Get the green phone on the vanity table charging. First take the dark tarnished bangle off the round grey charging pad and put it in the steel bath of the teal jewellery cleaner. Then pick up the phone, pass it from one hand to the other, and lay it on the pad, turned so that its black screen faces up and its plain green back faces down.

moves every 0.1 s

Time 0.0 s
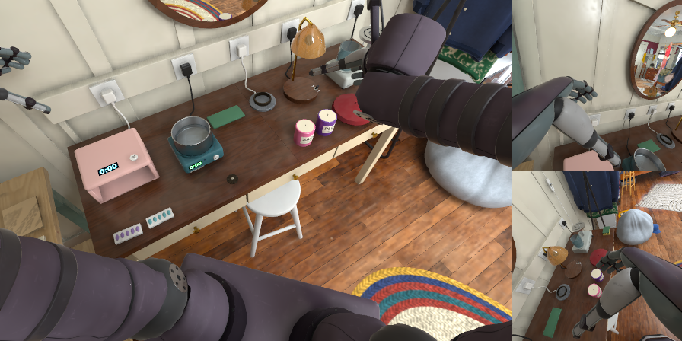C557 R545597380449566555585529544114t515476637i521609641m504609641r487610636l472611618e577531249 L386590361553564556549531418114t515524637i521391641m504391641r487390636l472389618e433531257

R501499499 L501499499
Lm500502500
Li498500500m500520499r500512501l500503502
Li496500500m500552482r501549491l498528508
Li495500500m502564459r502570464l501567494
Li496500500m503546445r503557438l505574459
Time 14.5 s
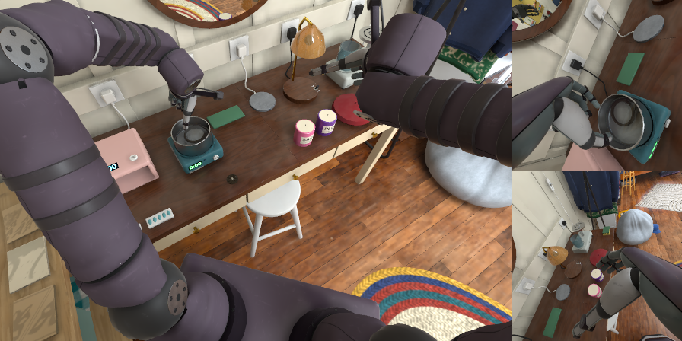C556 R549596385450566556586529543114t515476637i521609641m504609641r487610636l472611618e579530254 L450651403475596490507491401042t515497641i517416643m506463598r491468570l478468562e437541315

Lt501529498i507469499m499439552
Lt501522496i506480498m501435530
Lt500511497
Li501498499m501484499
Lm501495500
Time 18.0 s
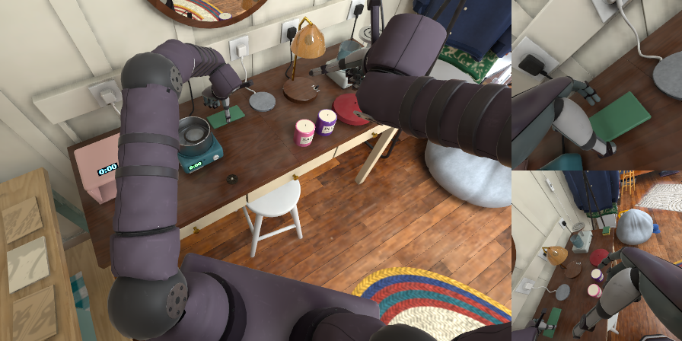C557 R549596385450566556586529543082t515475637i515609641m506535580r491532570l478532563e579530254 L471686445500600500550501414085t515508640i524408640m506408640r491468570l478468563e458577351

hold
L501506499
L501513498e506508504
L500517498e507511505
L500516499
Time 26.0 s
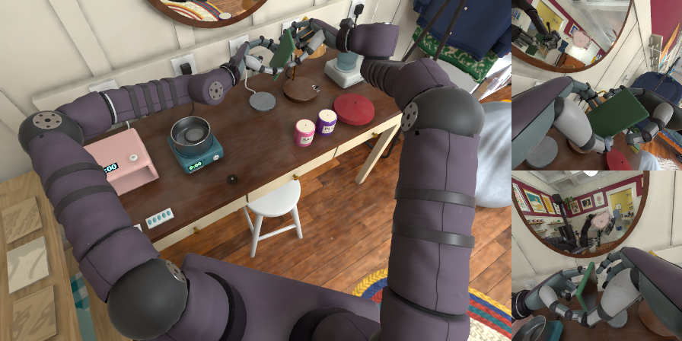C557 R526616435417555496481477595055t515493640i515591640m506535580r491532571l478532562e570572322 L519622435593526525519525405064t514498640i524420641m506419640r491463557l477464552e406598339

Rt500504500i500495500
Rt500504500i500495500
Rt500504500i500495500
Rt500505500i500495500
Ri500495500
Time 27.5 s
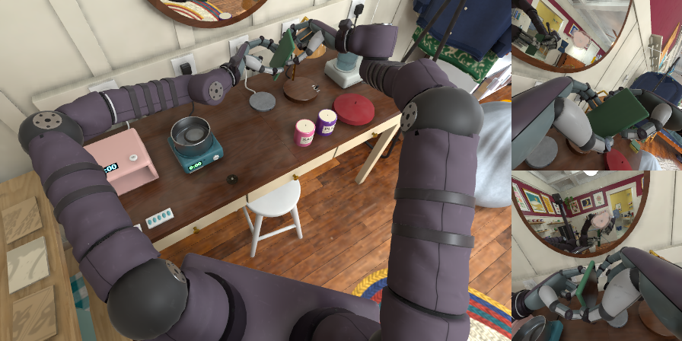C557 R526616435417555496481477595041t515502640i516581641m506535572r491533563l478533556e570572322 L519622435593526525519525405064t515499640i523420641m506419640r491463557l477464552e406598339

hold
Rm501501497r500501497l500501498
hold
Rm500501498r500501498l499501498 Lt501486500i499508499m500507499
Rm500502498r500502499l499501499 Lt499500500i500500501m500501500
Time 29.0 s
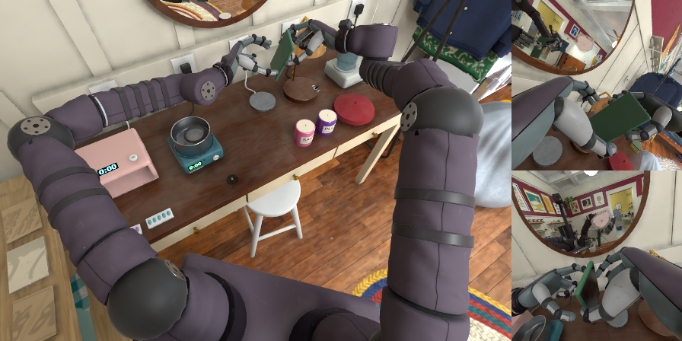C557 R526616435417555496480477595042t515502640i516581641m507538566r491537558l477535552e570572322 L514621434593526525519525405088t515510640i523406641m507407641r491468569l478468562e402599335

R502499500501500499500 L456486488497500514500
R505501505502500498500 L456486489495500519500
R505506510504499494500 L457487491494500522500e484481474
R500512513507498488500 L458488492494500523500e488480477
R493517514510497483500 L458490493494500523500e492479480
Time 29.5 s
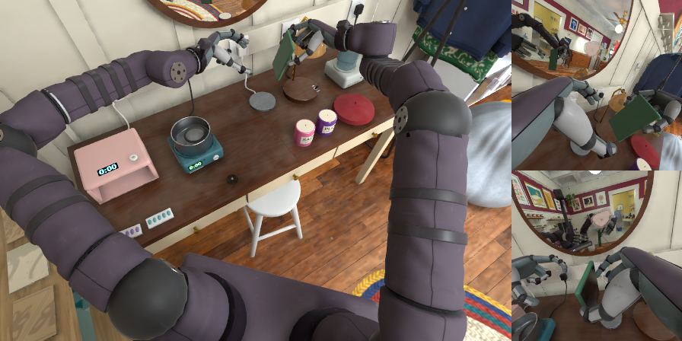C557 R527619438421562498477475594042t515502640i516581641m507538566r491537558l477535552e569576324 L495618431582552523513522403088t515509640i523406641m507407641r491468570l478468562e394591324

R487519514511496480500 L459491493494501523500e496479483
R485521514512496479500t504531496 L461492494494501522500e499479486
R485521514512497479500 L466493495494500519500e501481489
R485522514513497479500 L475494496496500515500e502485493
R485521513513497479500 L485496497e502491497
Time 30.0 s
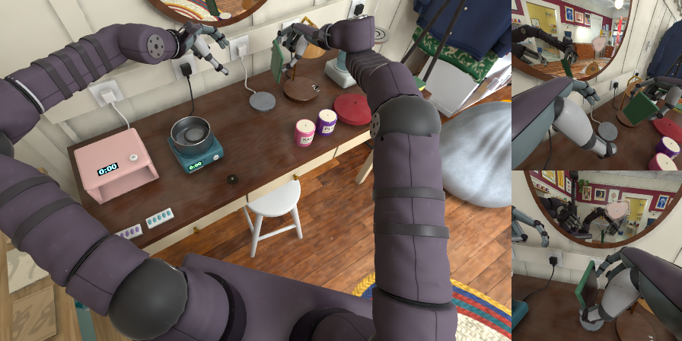C557 R522629445442581505464469588042t517502640i516581641m507538566r491537558l477535552e563581328 L480616429566573518508518402088t515509640i523406641m507407641r491468570l478468562e393583318

R484522513512496479500
R484522513512496479500
R484523512512496479500
R484523512513497479500
R484523511513497479500
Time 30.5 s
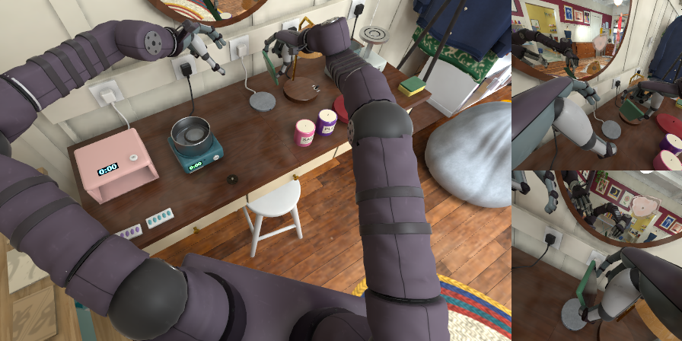C557 R518639451465592516452468581042t517502640i516581641m507538566r491537558l477535552e555585330 L479616429564574518507518402088t515509640i523406641m507407641r491468570l478468562e393582317

R484523511513497479500
R486525510512496478500
R487526510512496478500t500531497
R488528508512496479500
R488529507513497479500
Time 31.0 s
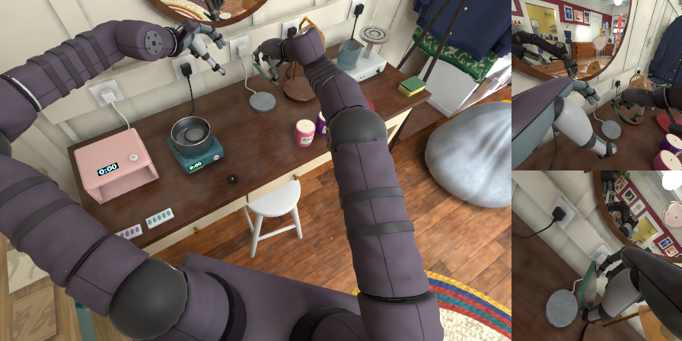C557 R513651457494595531437472572042t517502640i516581641m507538566r491537558l477535552e546590331 L479616429564574518507518402088t515509640i523406641m507407641r491468570l478468562e393581317

R489530505513497479500
R490530504512497479500
R491531503512496479500
R493532503512496479500
R494534501512496478500
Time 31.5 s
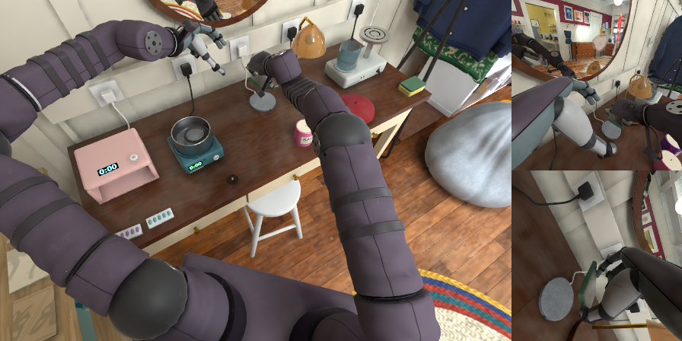C557 R510662460516588545428479566042t517502640i516580641m507538566r491537558l477535552e541593331 L479616429564574518507518402088t515509640i523406641m507407641r491468570l478468562e393581317

R495535500512496478500
R495534500512496478500
R496532500513497479500
R496531501513497479500
R495532501513496479500
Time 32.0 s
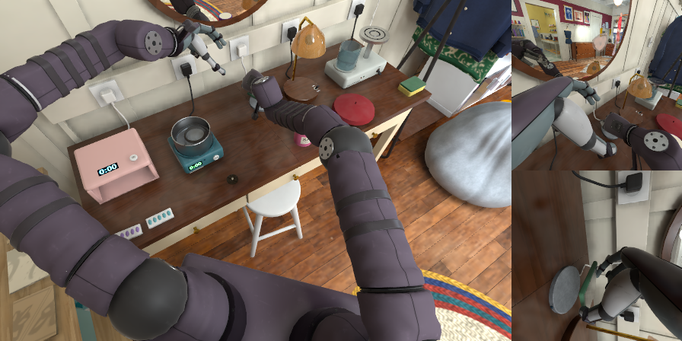C557 R509676461540569561420494559042t517502640i516580641m507538566r491537558l477535552e547605334 L479616429564574518507518402088t515509640i523406641m507407641r491468570l478468562e393581317

R496532501511496482500
R497530500508497488500
R498523500
hold
R500505499
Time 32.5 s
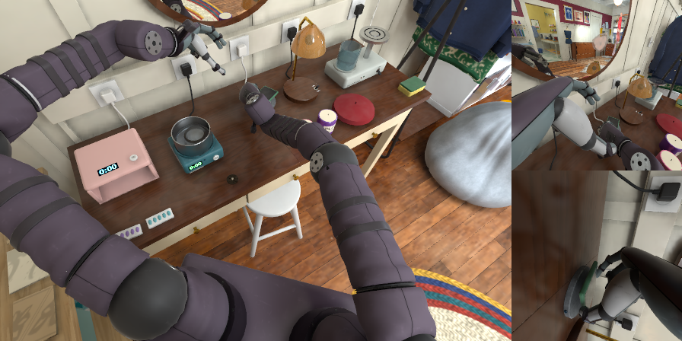C557 R508686462546558567418500557042t517502640i516580641m507538566r491537558l477535552e545618334 L479616429564574518507518402088t515509640i523406641m507407641r491468570l478468562e393581317

hold
hold
hold
R501499498
R501501498
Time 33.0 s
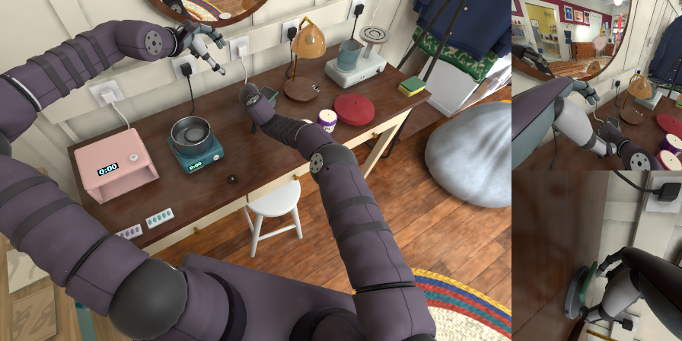C557 R508686463546558567417500557042t517502640i516580641m507538566r491537558l477535552e545619334 L479616429564574518507518402088t515509640i523406641m507407641r491468570l478468562e393581317

R501503498
R501505499
R501505499
R501506499
R500506498
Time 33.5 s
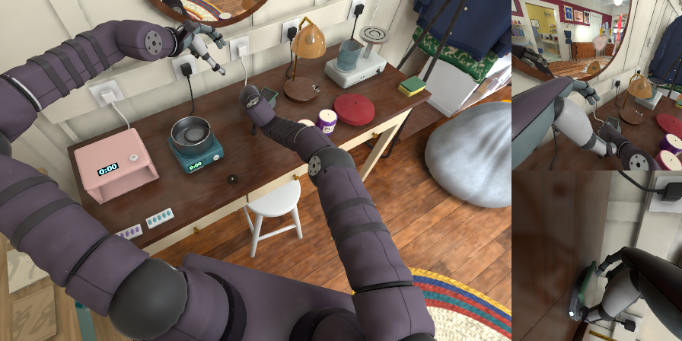C557 R508689463546558567417500557042t517502640i516580641m507538566r491537558l477535552e544621334 L479616429565574518507518402088t515509640i523406641m507407641r491468570l478468562e393581317

R500506498
R501505498
R501505498
R501499498
hold
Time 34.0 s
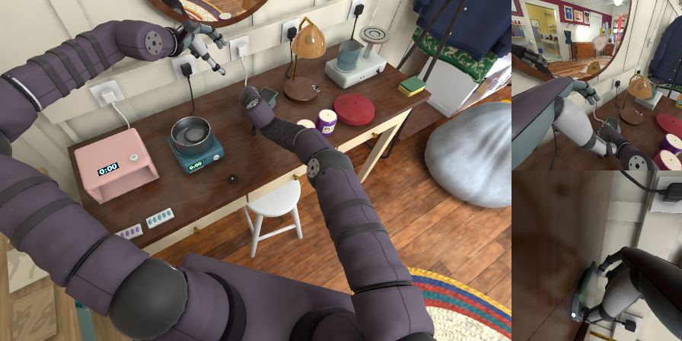C557 R508689463546557568418500557042t515502640i516580641m507538566r491537558l477535552e544623334 L479616429565574518507518402088t515509640i523406641m507407641r491468570l478468562e393582318

hold
hold
hold
hold
Rt503527498i501473494
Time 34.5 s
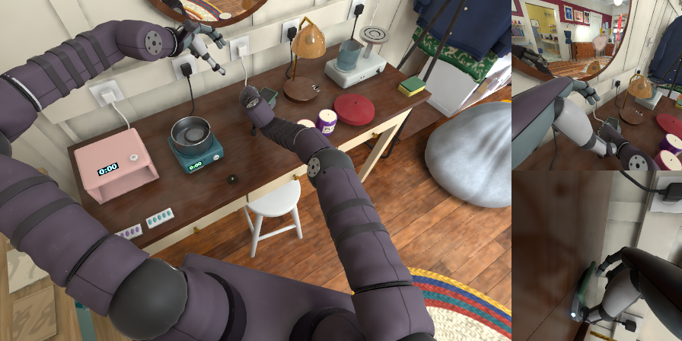C557 R508689463546558567418500557042t515502640i516580641m507538566r491537558l477535552e544622334 L479616429565574518507518402088t515509640i523406641m507407641r491468570l478468562e393582317

Rt501511500i500489498
R501498498t500499500i500501500
Rt500497500i500503500
Rt501496500i501504500
Rt500490500i500511500m500498505r500498504l501498504
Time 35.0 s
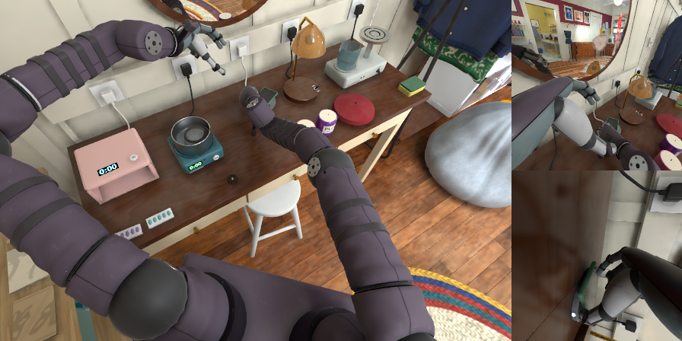C557 R508689463546558567417500556047t515498640i516584641m507538566r491537558l477535552e544622334 L479616429565574518507518402088t515509640i523406641m507407641r491468570l478468562e393581317

Rt500492500m500497509r500498506l501497506
Rt500496500i500505500m500497509r500498506l501497507
Rm499500507r500499506l500499506
R501491498m499500505r500498506
R501481497i499500500l500500502
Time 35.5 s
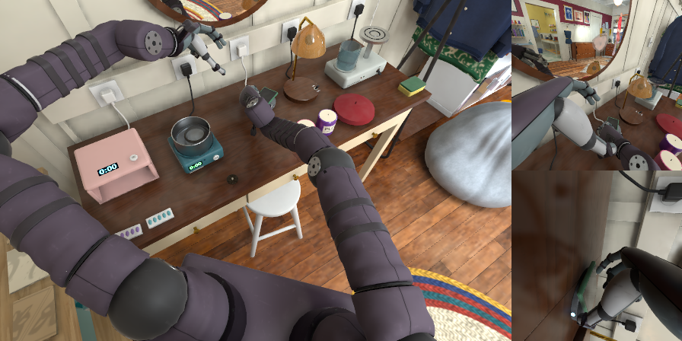C557 R508688463546558567417500557058t515491640i516592641m506535578r491533569l478532562e544622334 L479616429565574518507518402088t515509640i523406641m507407641r491468570l478468562e393581317

R502468494m500500502
R503460489r500500501l500500501
R504455482
R506453475
R507456471
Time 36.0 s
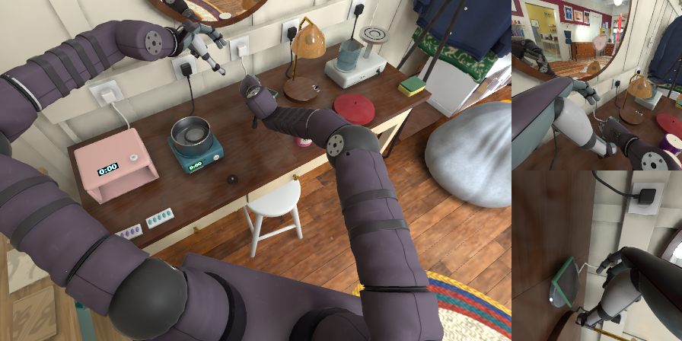C557 R509673457546557568417500556058t515491640i515593641m506535580r491532570l478532563e551604334 L479616429565574518507518402088t515509640i523406641m507407641r491468570l478468562e393582317

R507461470
R506469472
R506476476
R504484483
hold
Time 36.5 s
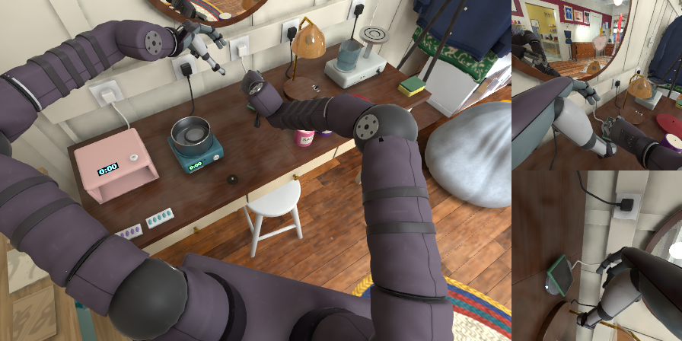C557 R511662448546558568417500556058t515491640i515593641m506535580r491532570l478532563e559588331 L479616429565574518507518402088t515509640i523406641m507407641r491468570l478468562e393582318

hold
R501498498
hold
hold
hold
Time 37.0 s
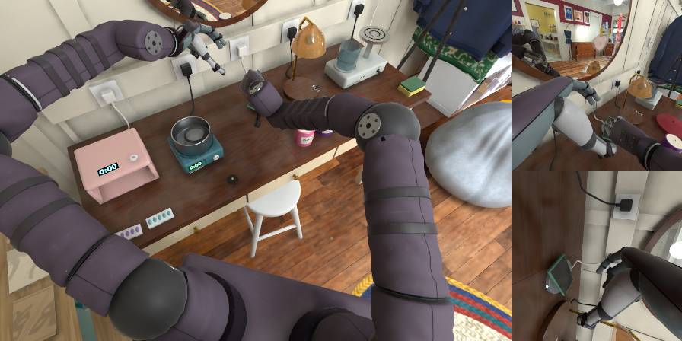C557 R511662448546558567417500556058t515491640i515593641m506535580r491532570l478532563e559587330 L479616429565574518507518402088t515509640i523406641m507407641r491468570l478468562e393582318

hold
hold
hold
hold
hold
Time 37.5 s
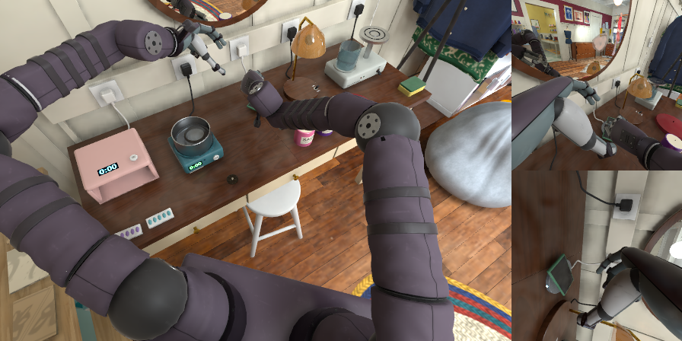C557 R511662448546558567417500557058t515491640i515593641m506535580r491532570l478532563e559587330 L479616429565574518507518402088t515509640i523406641m507407641r491468570l478468562e393582317

hold
hold
hold
hold
hold
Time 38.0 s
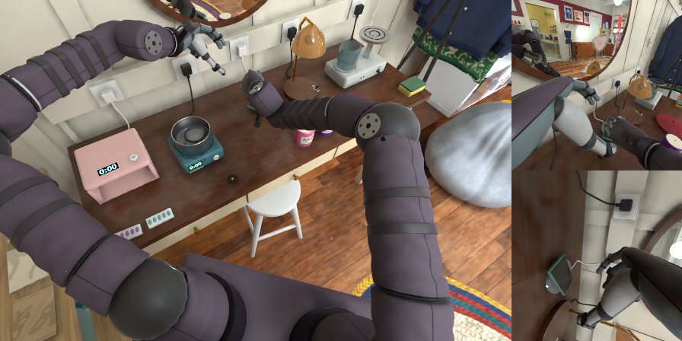C557 R511662448546558567417500557058t515491640i515593641m506535580r491532570l478532563e559587330 L479616429565574518507518402088t515509640i523406641m507407641r491468570l478468562e393582317

hold
hold
hold
hold
hold
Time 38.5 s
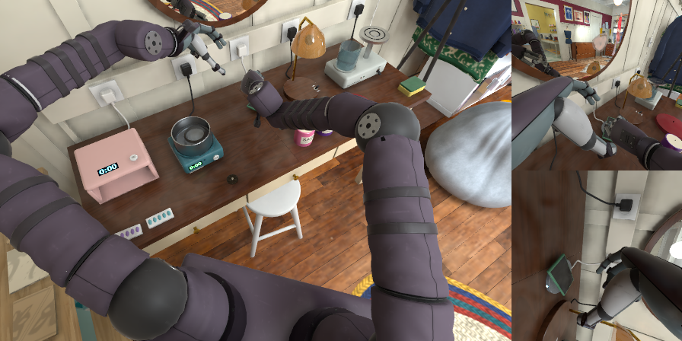C557 R511662448546558567417500557058t515491640i515593641m506535580r491532570l478532563e559587330 L479616429565574518507518402088t515509640i523406641m507407641r491468570l478468562e393582317

done
